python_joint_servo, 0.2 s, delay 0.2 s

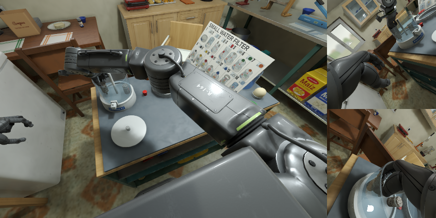R joints 92 -10 -100 48 62 -75 82, 649 87 134, 0 2 -100, 95 -30 0, 24, tips 13 20 104, 20 56 105, 5 56 105, -8 35 47, -18 35 43. L joints 104 98 -110 124 81 -31 4, 461 344 159, 28 -13 -95, -87 39 -30, 35, tips 13 -16 105, 20 -63 105, 6 -63 106, -8 -34 55, -18 -33 50. Torso joints 695. Base. Head -22 54. Camera 122 -24 536, 55 -22 -81, -37 -93 0
right.servo_j([1.605, -0.174, -1.749, 0.834, 1.080, -1.305, 1.434])
right.gripper.move(0.024)
right.move_thumb(0.013, 0.020, 0.104)
right.move_index(0.020, 0.056, 0.105)
right.move_middle(0.005, 0.056, 0.105)
right.move_ring(-0.008, 0.035, 0.047)
right.move_little(-0.018, 0.035, 0.043)
left.servo_j([1.820, 1.708, -1.921, 2.165, 1.420, -0.549, 0.076])
left.gripper.move(0.035)
left.move_thumb(0.013, -0.016, 0.105)
left.move_index(0.020, -0.063, 0.105)
left.move_middle(0.006, -0.063, 0.106)
left.move_ring(-0.008, -0.034, 0.055)
left.move_little(-0.018, -0.033, 0.050)
torso.move(0.695)
base.move(0.000, 0.000, 0.000)
head.move(-0.379, 0.937)

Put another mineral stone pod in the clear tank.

right.servo_j([1.595, -0.178, -1.743, 0.826, 1.068, -1.304, 1.432])
right.gripper.move(0.009)
right.move_thumb(0.014, 0.031, 0.102)
right.move_index(0.019, 0.050, 0.104)
right.move_middle(0.005, 0.052, 0.104)
left.servo_j([1.818, 1.708, -1.924, 2.164, 1.418, -0.547, 0.076])
left.move_thumb(0.013, -0.015, 0.105)
left.move_middle(0.006, -0.063, 0.105)
left.move_ring(-0.009, -0.034, 0.055)
